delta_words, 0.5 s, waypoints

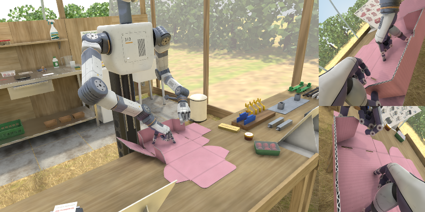R -17 657 1117, 0 100 0, 100 0 -5, 73, tips 15 -13 123, 15 107 123, 6 43 74, -10 40 66, -22 39 60. L 94 614 1231, -1 96 -28, 5 28 96, 25, tips 16 -19 107, 17 -74 107, 6 -43 74, -10 -40 66, -22 -39 60. Base. Camera 669, -2 36 93, 100 7 0

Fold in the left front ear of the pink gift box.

R down 10 tipaway 0 close 15t506513504i502500500m500500500l501500500 L left 56 up 7 near 34 tipaway 1 cw 20 close 1t500500500i500500500m500500500r500500500l500500500 B500500500
